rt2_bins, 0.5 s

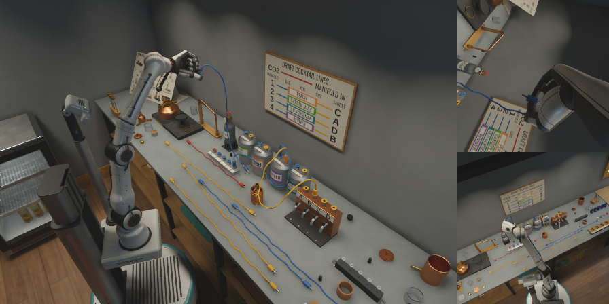R 557 350 1397, 88 -1 -47, 2 100 0, 3, tips 26 50 154, 26 83 156, 9 64 89, -15 61 79, -32 59 72. Base. Camera 394 -1117 2029, 14 78 -61, 97 -22 -6

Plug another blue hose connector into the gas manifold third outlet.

0 128 128 135 128 128 128 255 128 128 128 128 128 128 128 128 128 128 128 128 128 128 128 128 128 128
